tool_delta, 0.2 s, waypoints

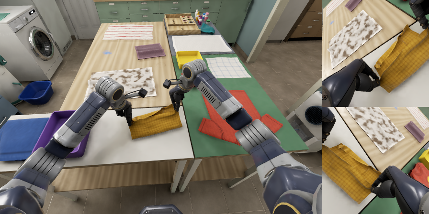R 76 549 457, 9 93 -36, -45 36 82, 0, tips 15 40 125, 17 52 126, 6 45 63, -10 43 56, -22 42 51. L -142 554 378, 9 93 -36, 11 -37 -92, 0, tips 14 -39 125, 16 -52 126, 6 -45 63, -10 -43 56, -22 -42 51. Base. Camera 621, 0 76 65, 100 0 0

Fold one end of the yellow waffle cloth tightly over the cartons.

R500507508t502524490i504478491m500500500r500500500l501499500 L499493505500500500501t503476490i505523490m500500500r500500500l500500500
